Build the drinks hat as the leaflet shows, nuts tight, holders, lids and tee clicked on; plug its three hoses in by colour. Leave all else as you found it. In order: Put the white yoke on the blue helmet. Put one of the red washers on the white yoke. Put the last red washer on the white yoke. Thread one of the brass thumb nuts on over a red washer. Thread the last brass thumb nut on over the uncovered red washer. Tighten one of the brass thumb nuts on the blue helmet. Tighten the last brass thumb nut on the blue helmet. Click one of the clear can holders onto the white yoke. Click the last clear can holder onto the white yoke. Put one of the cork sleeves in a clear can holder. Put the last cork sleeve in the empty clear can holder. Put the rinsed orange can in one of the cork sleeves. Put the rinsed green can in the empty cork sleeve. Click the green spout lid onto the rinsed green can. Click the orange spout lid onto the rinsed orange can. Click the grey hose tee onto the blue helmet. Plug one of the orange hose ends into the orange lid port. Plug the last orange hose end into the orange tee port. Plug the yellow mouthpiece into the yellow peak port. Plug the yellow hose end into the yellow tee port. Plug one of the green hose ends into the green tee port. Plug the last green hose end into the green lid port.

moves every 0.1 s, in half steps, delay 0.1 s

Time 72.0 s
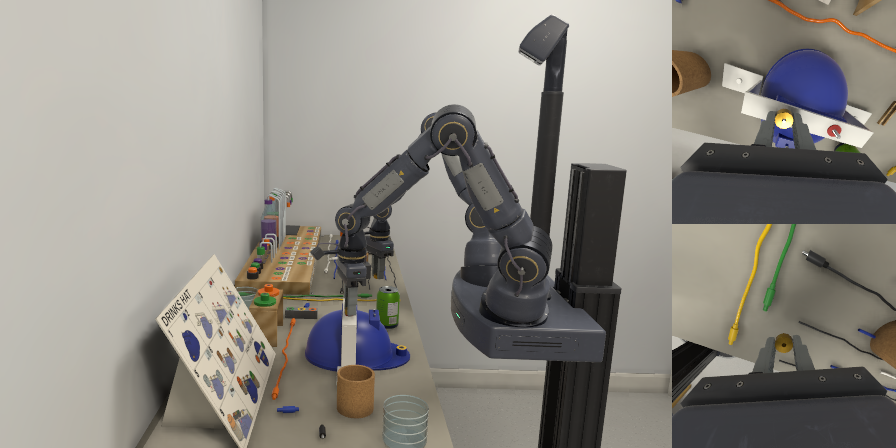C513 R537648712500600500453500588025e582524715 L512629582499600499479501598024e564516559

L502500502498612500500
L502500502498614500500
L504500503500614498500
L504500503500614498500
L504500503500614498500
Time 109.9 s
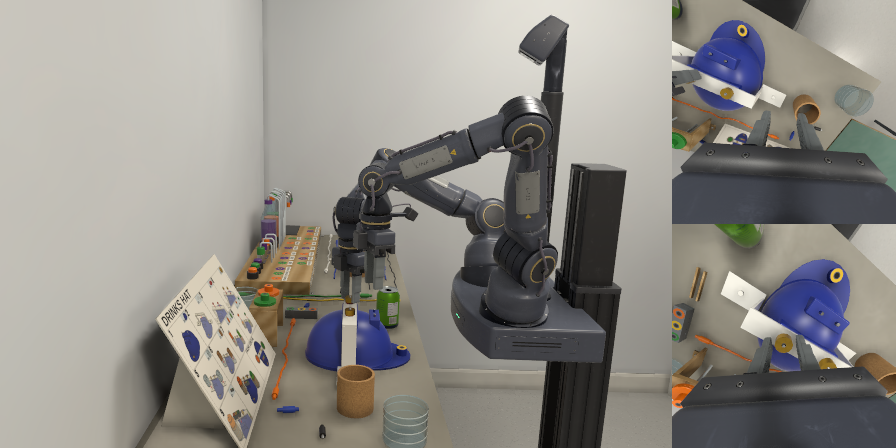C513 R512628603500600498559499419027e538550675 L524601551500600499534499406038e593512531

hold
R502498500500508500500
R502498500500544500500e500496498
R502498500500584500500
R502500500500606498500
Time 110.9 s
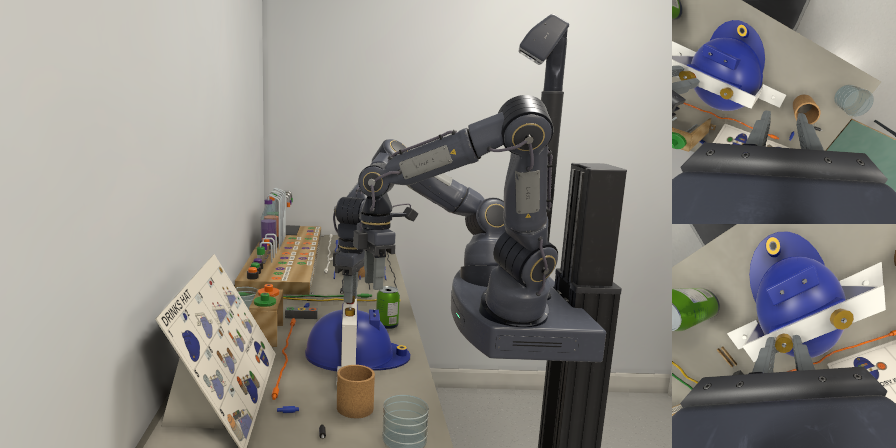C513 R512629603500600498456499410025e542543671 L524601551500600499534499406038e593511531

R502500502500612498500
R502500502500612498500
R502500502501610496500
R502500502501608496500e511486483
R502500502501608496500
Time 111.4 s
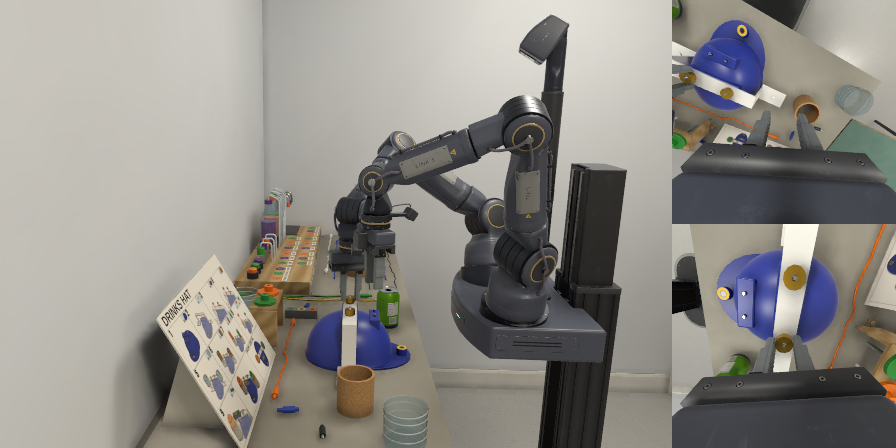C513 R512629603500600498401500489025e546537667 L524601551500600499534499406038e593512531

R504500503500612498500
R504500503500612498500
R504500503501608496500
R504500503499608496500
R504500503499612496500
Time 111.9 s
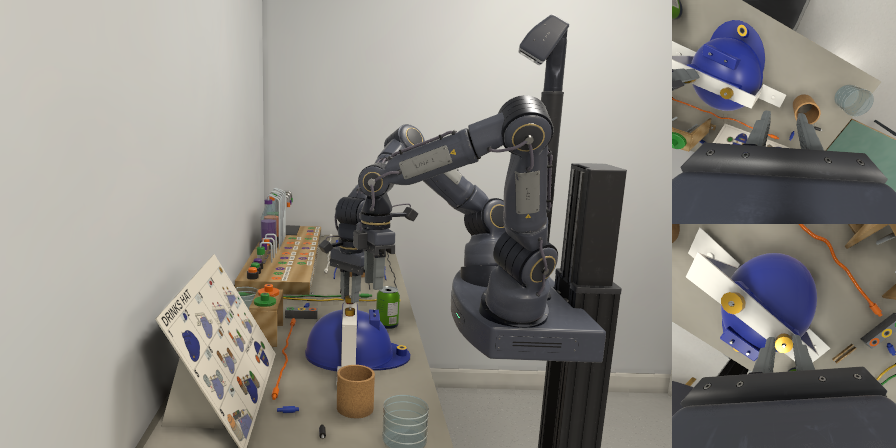C513 R512629603499600499435501576025e550532661 L524601551500600499534499406038e593512531

R504500503498610498500e513488480
R504500503498612498500
R504500501498612498500
R504500501498608498500
R504500501498612498500
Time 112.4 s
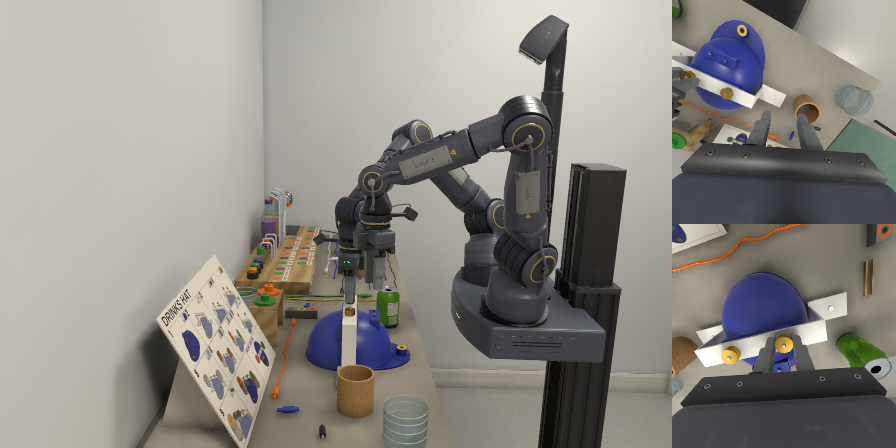C513 R512629603500600499529501596025e555528654 L524601551500600499534499406038e593512531

R504500501498610498500
R504500501498612498500
R504500501498608498500
R504500501499610496500e515496472
R502500500501604496510
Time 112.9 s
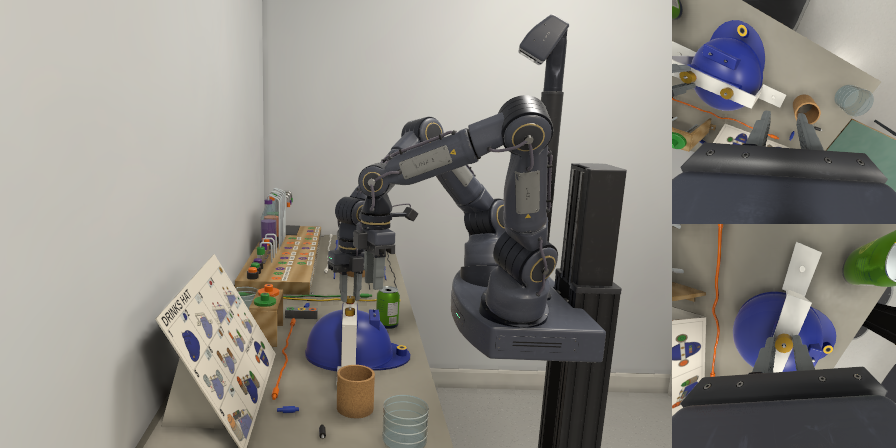C513 R512629603500600498596501529025e561525646 L524601551500600499534499406038e593512531

R502500500500568498500
hold
hold
hold
hold
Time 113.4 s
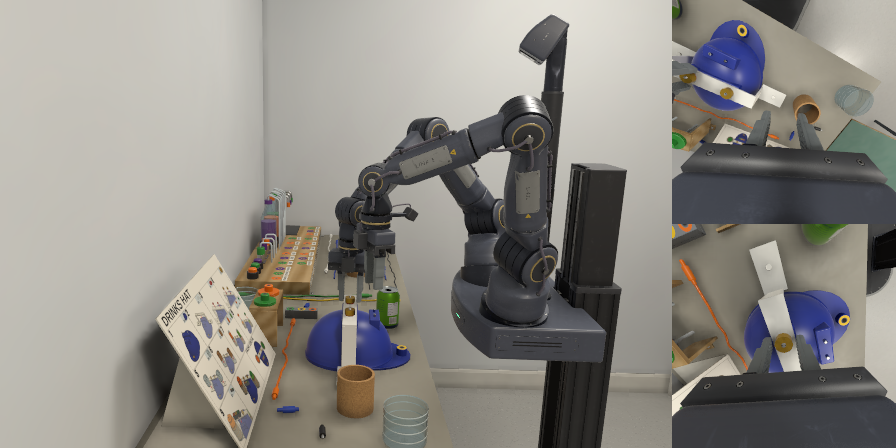C513 R512629603500600498598500479035e563524642 L524601551500600499534499406038e593512531

hold
hold
R502498502500456500500
R502498502500412502500
R502498502500390502500
R504498503500390502500
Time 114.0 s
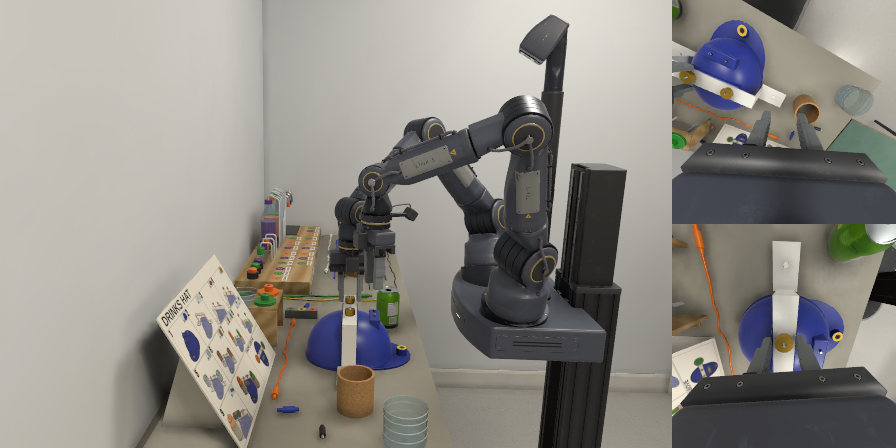C513 R512629603500600498598500519035e561525644 L524601551500600499534499406038e593512531

R502498502500390502500e476512539
R502498502500390502500
R502498502500392502500
R502498500500390502500
R502500500500388502500
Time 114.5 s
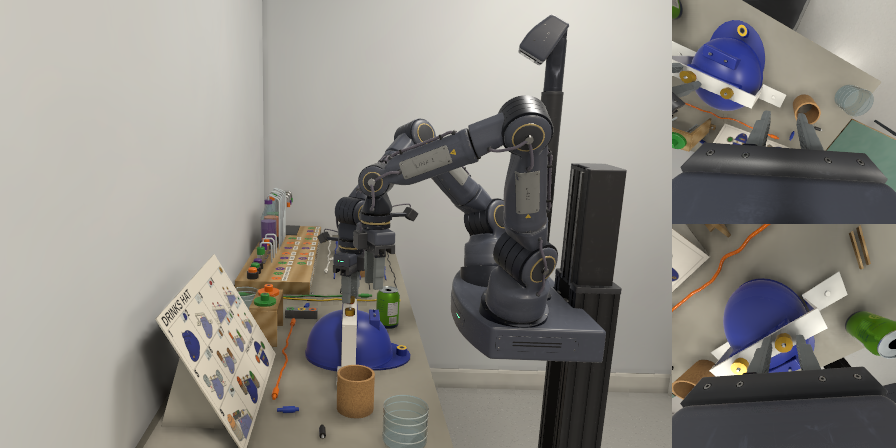C513 R512629603500600498537502593035e556527653 L524601551500600499534499406038e593512531

R502500502500390502500
R502500502500392502500
R502498502500392502500
R502498500500392502500e477522529
R504498503500388502500
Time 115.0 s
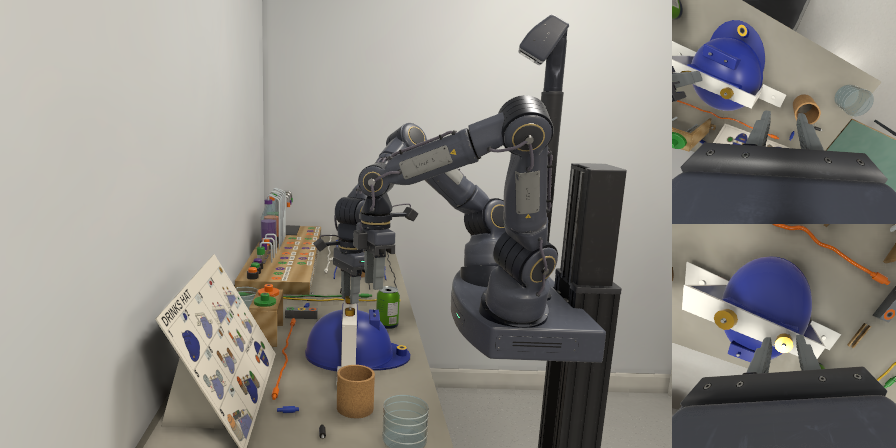C513 R512629603500600498443502582035e551531660 L524601551500600499534499406038e593512531

R502500502500390502500
R502500502500392502500
R502498500500392502500
R502498502500388502500
R502498500500388502500
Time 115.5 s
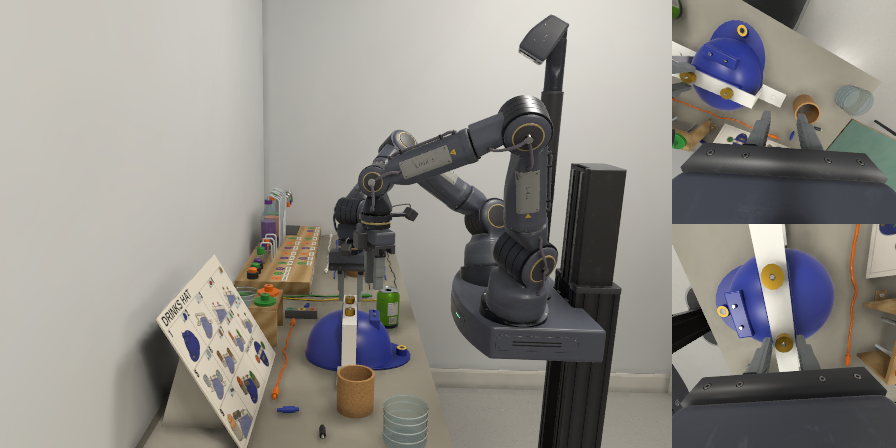C513 R512629603501600498400501498035e546536666 L524601551500600499534499406038e593511531

R502500500500388502500e483528520
R502500500499390504500
R502498502499390504500
R504498503500390502500
R504500503500390502500e483530516
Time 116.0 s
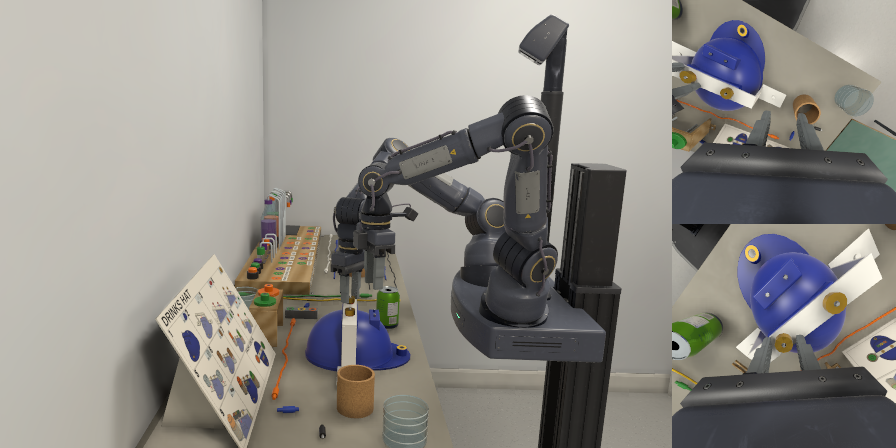C513 R512629603500600498440499420035e542542671 L524601551500600499534499406038e593512531

R502500500500390502500
R502500502500388502500
R502498500500392502500
R502498502500398502500
R502498500500432502500e493518507
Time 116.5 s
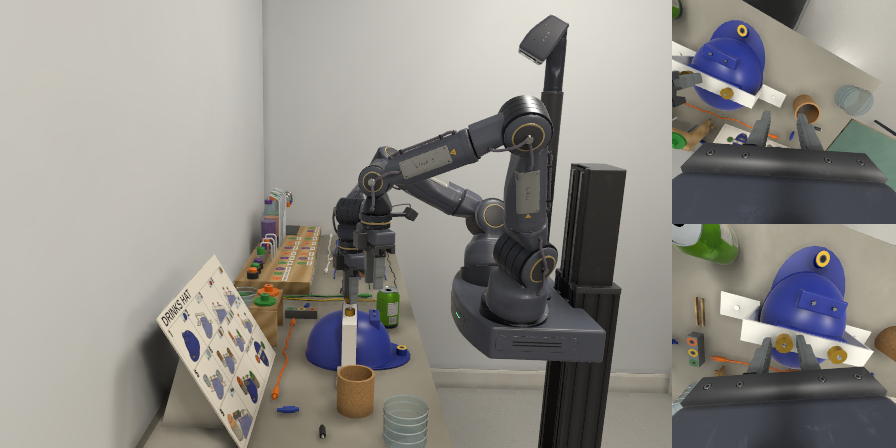C513 R512629603501600498542498409035e539549674 L524601551500600499534499406038e593512531

hold
R502500502500496500500
R502498502500500500465
hold
hold
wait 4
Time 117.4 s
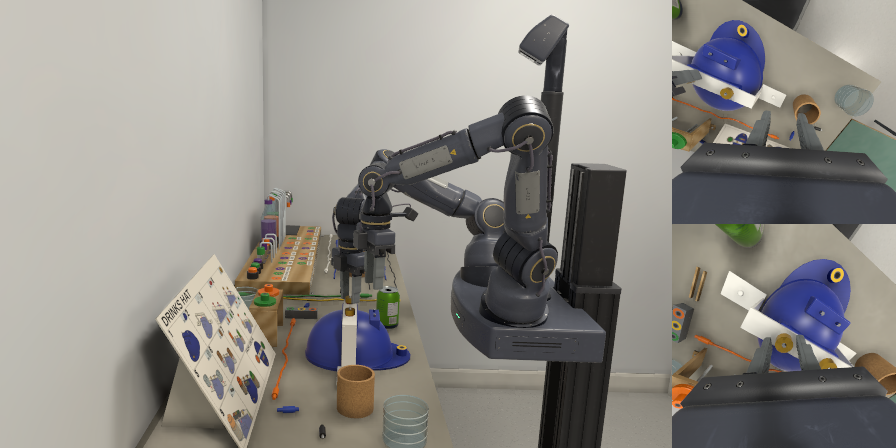C513 R512629603500600498559498420035e538551675 L524601551500600499534499406038e593512531

hold
hold
hold
R502500500500508500500
R502500500500544500500
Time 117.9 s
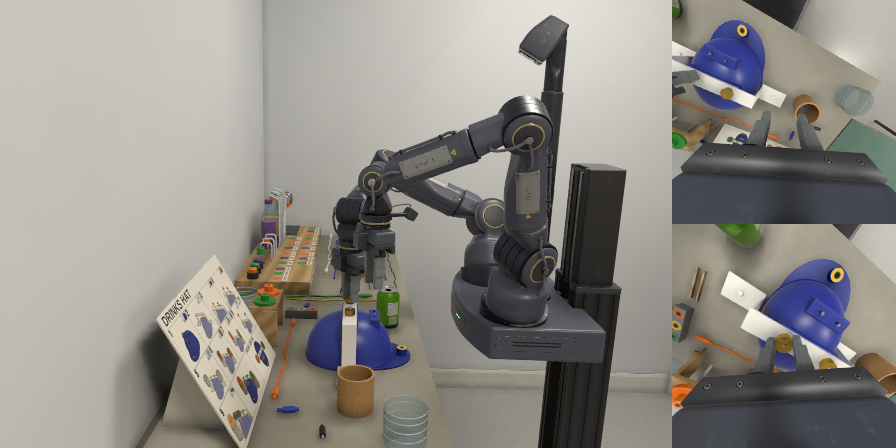C513 R512629603500600498559498419024e538551675 L524601551500600499534499406038e593512531

R502500500500586498500
R502500502500608498500e507482491
R502500502500612498500
R502500502500612498500
R502500502498612498500
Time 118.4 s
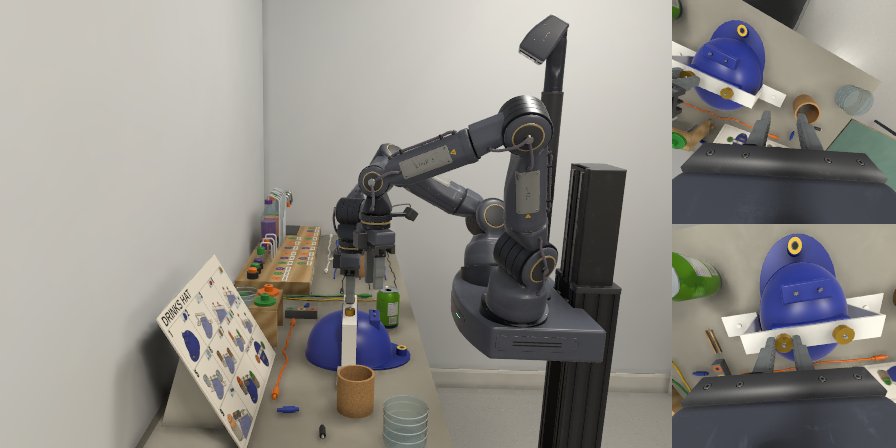C513 R512629603500600499482499402024e540547673 L524601551500600499534499406038e593512531

R502500502500612498500
R502500502500614498500
R502500502500614498500e512480486
R502500502500612498500
R502500502500614498500
